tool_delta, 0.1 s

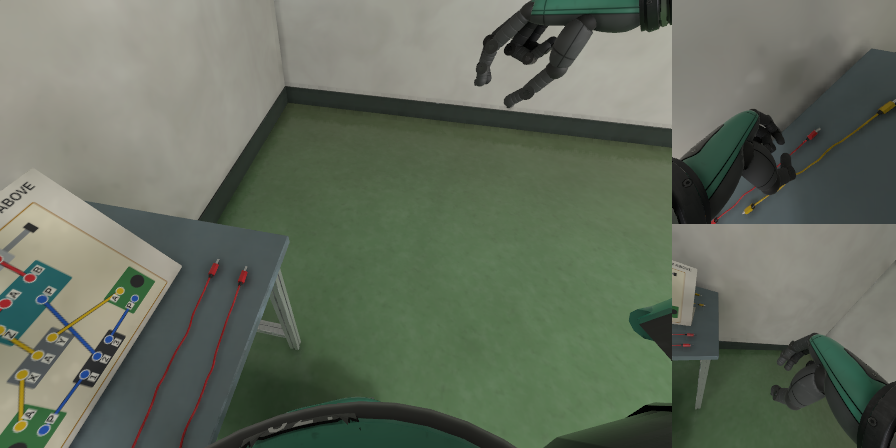R 223 185 387, -31 95 7, -65 -27 71, 31, tips 15 24 124, 24 70 126, 6 70 125, -10 40 66, -21 39 59. L -749 450 211, 0 100 0, 93 0 -37, 6, tips 18 -32 106, 18 -62 108, 6 -43 74, -10 -40 66, -21 -39 60. Base. Head -11 49. Camera 1379, 1 78 62, 100 -1 0

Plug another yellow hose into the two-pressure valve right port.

R499501500500500500499t500500500i500500500m500500500l499500500 L500500500500500500499t500500500i500500500m500500500l500500500 B509499494
